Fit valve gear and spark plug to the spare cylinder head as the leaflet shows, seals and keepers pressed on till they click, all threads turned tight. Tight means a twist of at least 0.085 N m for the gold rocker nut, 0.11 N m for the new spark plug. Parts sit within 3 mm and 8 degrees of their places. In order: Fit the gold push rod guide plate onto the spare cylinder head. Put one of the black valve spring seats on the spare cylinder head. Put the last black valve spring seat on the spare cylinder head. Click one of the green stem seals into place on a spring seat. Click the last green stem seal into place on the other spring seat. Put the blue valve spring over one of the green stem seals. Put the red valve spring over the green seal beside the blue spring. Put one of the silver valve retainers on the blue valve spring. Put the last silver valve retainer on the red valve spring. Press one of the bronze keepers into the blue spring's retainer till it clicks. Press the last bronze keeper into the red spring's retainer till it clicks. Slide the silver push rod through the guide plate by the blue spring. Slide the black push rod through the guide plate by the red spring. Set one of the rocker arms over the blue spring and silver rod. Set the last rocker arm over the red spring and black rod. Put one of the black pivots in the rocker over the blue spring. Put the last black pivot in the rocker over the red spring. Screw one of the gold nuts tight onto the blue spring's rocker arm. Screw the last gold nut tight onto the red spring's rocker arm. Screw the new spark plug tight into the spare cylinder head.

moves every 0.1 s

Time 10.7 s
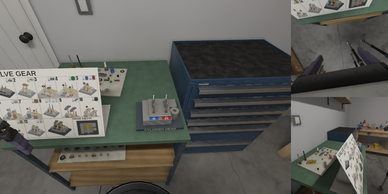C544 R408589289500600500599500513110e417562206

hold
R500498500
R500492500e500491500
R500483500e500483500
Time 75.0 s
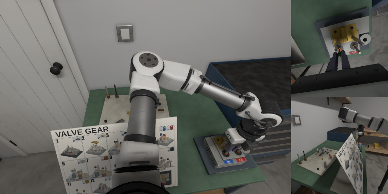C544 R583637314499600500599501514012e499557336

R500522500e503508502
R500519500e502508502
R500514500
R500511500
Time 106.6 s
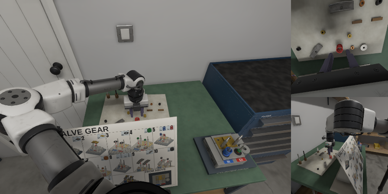C544 R487646364500600500599500513040e426562304

hold
hold
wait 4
R500506500500500500497
R500512500
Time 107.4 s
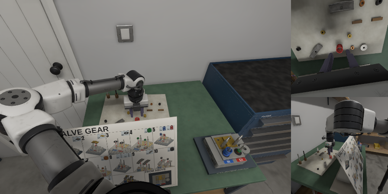C544 R487647364500600500599500513040e426563304

R500518500
R500521500
R501519500500500500496
R500514500e502503503
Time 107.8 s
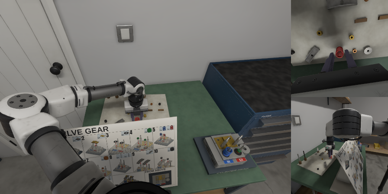C544 R487655364500600500599500513034e426568305

Re502499502
R500502500
hold
R500500500500500500497
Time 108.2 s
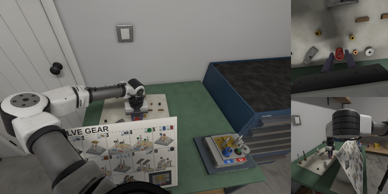C544 R487657364500600500599500514034e426568305

hold
R500500500500500500497
R500500500
R500500500500500500497
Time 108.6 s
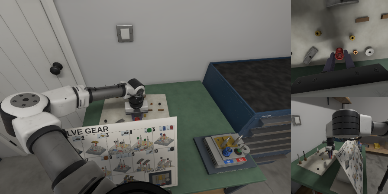C544 R487657364500600500599500513028e426568305

hold
R500500500500500500497
hold
R500500500500500500497
R500500500500500500497
R500500500500500500497
hold
R500500500500500500497
R500495500
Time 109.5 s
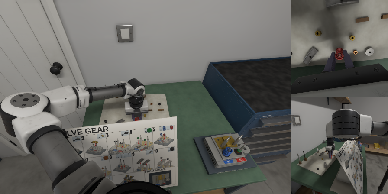C544 R487657364500600500599500513025e426567305

R500487500
R500474500
R500462500
R503454499e500475493
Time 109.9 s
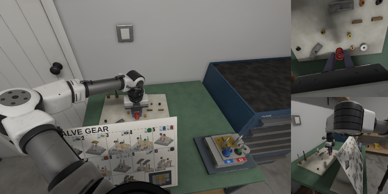C544 R487644364500600500599500513025e426563303

R508451496e503472494
R519455492e506475498
R532465487e511480505
R541477482e515484511
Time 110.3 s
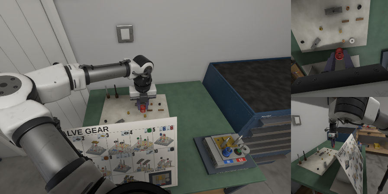C544 R497627360500600500599500514025e428552303

R546487480e514498516
R548491479e516508521
R549493479500499499500
R549493479
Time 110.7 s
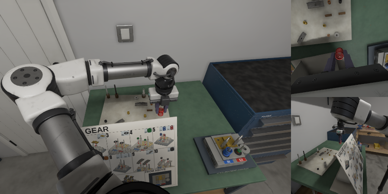C544 R518623350500600500599500514025e436552311

R549492479
R549493479e533491522
R549493479e534500524
R548492478e534510525
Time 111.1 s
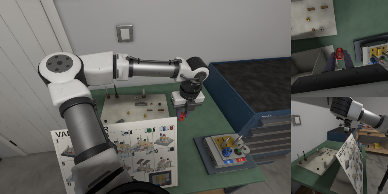C544 R539619341500600500599500514025e450550321

R548493479e538506523
R548493479e542497519
R549492479e545494516
R549492478e546494513
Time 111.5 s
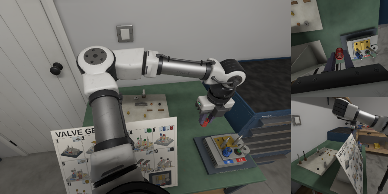C544 R560616332500600500599500514025e468550330

R548493478e547494510
R548493479e547504511
R548492479e548512511
R548494479
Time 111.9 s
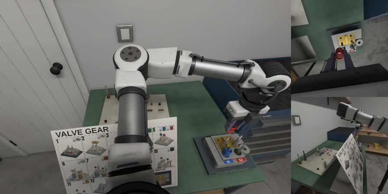C544 R581613323500600500599500514025e489552334

R548498479
R541509482
R527526488
R513532494e514514502
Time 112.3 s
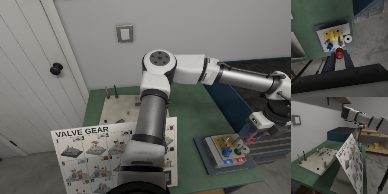C544 R596620316499600500599501514025e507555335

R504525499e505508501
R501514500
R500507500
R500503500
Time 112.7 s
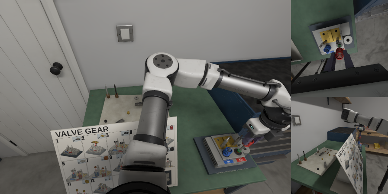C544 R596625316500600500599500514025e509558335

hold
R500500500
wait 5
R500506500
R500513500499500500500
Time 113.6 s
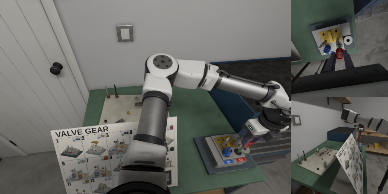C544 R596627316500600500599500514025e509558335

R500520500
R500524500
R499523500
R500519500
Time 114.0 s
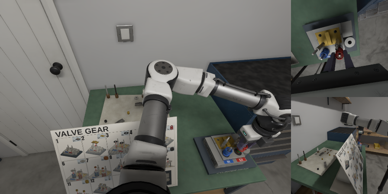C544 R596637316500600499599500514025e510564336

R500515500e500505501
R500510500e501501500
R500506500
R500503500
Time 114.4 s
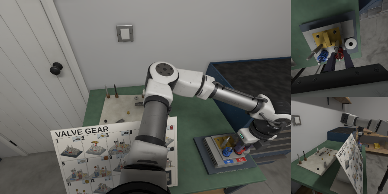C544 R596641316500600499599500514025e510566336

hold
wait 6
R500501500
R500502499501500499500
R500502499
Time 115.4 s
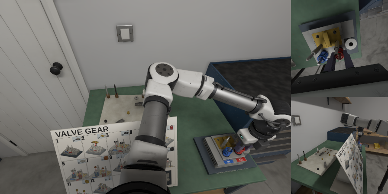C544 R596641316501600500599500514025e510566337

R500501500501500500509
hold
R500500501500500500500
hold
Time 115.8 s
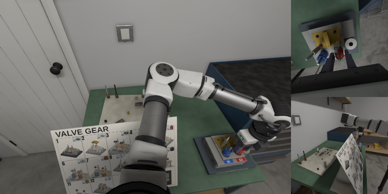C544 R596641316501600500599499514034e510566337

R500500500
hold
hold
R500491500
R500479500
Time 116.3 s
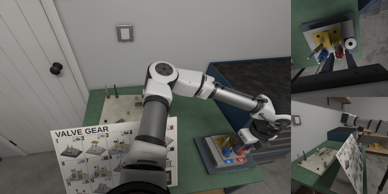C544 R596639316501600500599499514034e510565336

R499464500
R496455501500500501508e494476496
R483460509500498501500e482476497
R469472517500496500500e465483499
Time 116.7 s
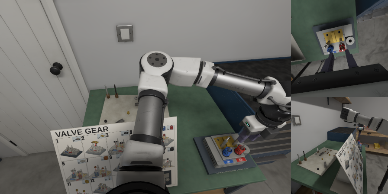C544 R591622318500600501599500516042e505557336

R457487524499494500500e453492500
R452497526499493500500
R450502527500493501500
R450503527500494501500
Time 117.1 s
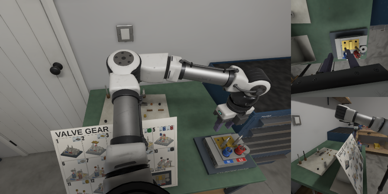C544 R571621330500600500597500526042e484555335

R450502527500494500500e451500489
R450502528500493500500e452499486
R450503527500493501500e455501485
R451503527500493501500e458504484
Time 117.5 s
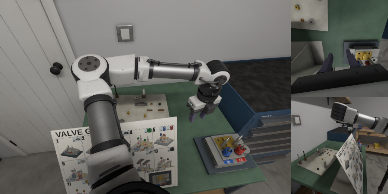C544 R549622341500600500594500535042e463556329

R451503527500494500500e459503481
R450502527500494500500
R450502527500493501500
R451504527500493501500
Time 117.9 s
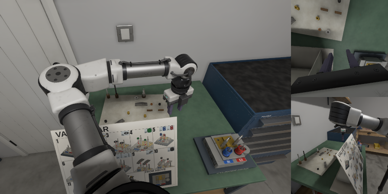C544 R528623353500600500590500544042e446558321

R453512526500494500500e474506482
R458522523500495500500
R472534515500496501500
R486542507
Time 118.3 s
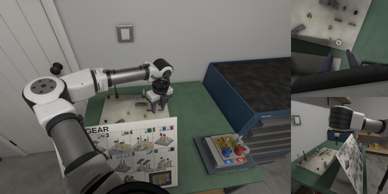C544 R513634361500600499586500550042e437564315

R496535503
R499522501e499510501
R500511500e499503500
R501506500e501501501
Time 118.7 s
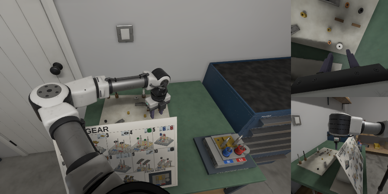C544 R512643362500600500586500550042e437569316

hold
hold
hold
hold
hold
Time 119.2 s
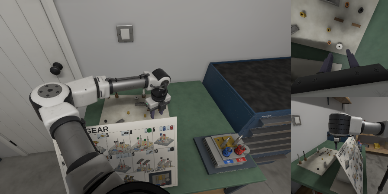C544 R513643362500600500586500550042e437569316

Re501492500
Re503484500
hold
hold
